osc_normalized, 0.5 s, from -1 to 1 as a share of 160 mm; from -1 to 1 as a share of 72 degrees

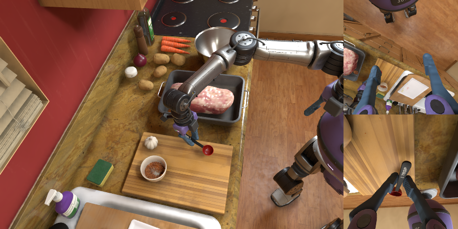R 594 -365 102, -11 18 -98, -93 -36 4, 13. L 371 -63 369, 0 0 -100, 0 100 0, 100. Camera 843 87 946, -23 -56 -79, -86 51 -11

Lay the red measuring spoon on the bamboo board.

[0.026, 0.159, -0.303, 0.152, 0.067, 0.046, 0.40, 0.000, 0.000, 0.000, 0.000, 0.000, 0.000, -1.00]
